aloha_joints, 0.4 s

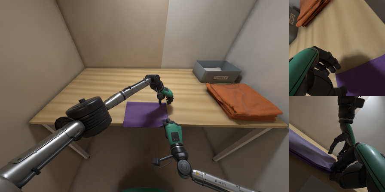R joints 16 50 -66 119 -67 -62 104, 446 -120 11, 77 5 -64, 64 5 77, 0, tips 16 40 125, 22 54 127, 4 56 126, -13 47 122, -27 49 110. L joints 76 -7 -70 38 81 -57 -48, 600 -136 38, 10 5 -99, -16 99 3, 38, tips 15 -20 124, 21 -73 125, 4 -73 125, -13 -74 121, -28 -76 109. Torso joints 245. Base. Head 0 34. Camera 142 0 504, 75 0 -66, 0 -100 0
[1.334, -0.121, -1.226, 0.655, 1.408, -0.988, -0.833, 0.40, 0.015, -0.020, 0.124, 0.021, -0.073, 0.125, 0.004, -0.073, 0.125, -0.013, -0.074, 0.121, -0.028, -0.076, 0.109, 0.285, 0.879, -1.155, 2.080, -1.164, -1.084, 1.817, 0.00, 0.016, 0.040, 0.125, 0.022, 0.054, 0.127, 0.004, 0.056, 0.126, -0.013, 0.047, 0.122, -0.027, 0.049, 0.110, 0.245, 0.000, 0.000, 0.000, 0.001, 0.600]

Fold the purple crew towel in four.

[1.323, -0.151, -1.253, 0.588, 1.444, -0.951, -0.879, 0.39, 0.015, -0.020, 0.124, 0.021, -0.073, 0.125, 0.004, -0.073, 0.125, -0.013, -0.074, 0.121, -0.028, -0.076, 0.109, 0.286, 0.876, -1.155, 2.073, -1.162, -1.082, 1.820, 0.00, 0.022, 0.084, 0.097, 0.018, 0.024, 0.112, 0.005, 0.042, 0.119, -0.012, 0.047, 0.122, -0.027, 0.049, 0.110, 0.245, 0.000, 0.000, 0.000, 0.002, 0.600]
